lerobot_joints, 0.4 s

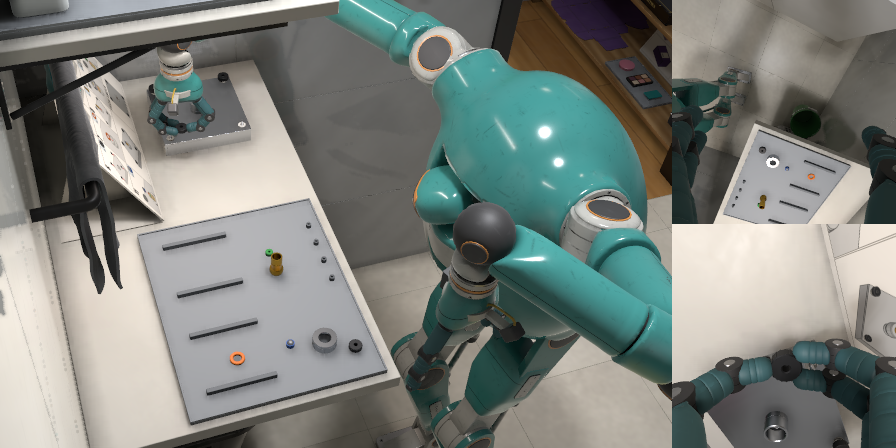R joints 62 86 -47 89 -87 90 -138, 462 -467 90, -1 0 -100, 92 -40 -1, 13, tips 0 -16 129, 12 15 131, -12 14 130. L joints 112 96 -64 115 -58 109 66, 339 320 319, -1 0 -100, 96 26 -1, 126, tips 0 75 145, 12 -74 147, -12 -74 147. Torso joints 468. Base. Camera 849 885 1350, -33 -59 -74, -90 42 6
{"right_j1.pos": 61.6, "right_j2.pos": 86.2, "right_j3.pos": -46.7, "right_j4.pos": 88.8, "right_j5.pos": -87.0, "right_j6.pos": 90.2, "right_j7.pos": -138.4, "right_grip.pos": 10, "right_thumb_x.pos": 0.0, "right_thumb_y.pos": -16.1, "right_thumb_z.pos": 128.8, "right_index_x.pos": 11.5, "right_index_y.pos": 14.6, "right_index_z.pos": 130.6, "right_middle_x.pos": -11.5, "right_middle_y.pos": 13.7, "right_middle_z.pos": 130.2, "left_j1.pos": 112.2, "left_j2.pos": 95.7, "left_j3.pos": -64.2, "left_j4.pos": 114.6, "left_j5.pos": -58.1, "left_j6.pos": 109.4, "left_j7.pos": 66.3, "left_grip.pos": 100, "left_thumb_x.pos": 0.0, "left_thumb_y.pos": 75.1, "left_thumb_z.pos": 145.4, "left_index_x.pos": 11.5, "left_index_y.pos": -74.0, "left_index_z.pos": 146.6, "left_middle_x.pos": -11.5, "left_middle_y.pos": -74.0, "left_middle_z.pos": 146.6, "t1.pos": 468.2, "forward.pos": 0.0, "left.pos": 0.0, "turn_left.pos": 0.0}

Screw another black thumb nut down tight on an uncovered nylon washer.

{"right_j1.pos": 58.9, "right_j2.pos": 84.3, "right_j3.pos": -47.8, "right_j4.pos": 77.3, "right_j5.pos": -89.1, "right_j6.pos": 86.6, "right_j7.pos": -165.2, "right_grip.pos": 0, "right_thumb_x.pos": 0.0, "right_thumb_y.pos": -10.4, "right_thumb_z.pos": 125.9, "right_index_x.pos": 11.5, "right_index_y.pos": 8.8, "right_index_z.pos": 127.8, "right_middle_x.pos": -11.5, "right_middle_y.pos": 10.1, "right_middle_z.pos": 129.0, "left_j1.pos": 112.2, "left_j2.pos": 95.7, "left_j3.pos": -64.2, "left_j4.pos": 114.6, "left_j5.pos": -58.1, "left_j6.pos": 109.4, "left_j7.pos": 66.3, "left_grip.pos": 100, "left_thumb_x.pos": 0.0, "left_thumb_y.pos": 75.1, "left_thumb_z.pos": 145.4, "left_index_x.pos": 11.5, "left_index_y.pos": -74.0, "left_index_z.pos": 146.6, "left_middle_x.pos": -11.5, "left_middle_y.pos": -74.0, "left_middle_z.pos": 146.6, "t1.pos": 468.2, "forward.pos": -0.2, "left.pos": -0.2, "turn_left.pos": 0.0}
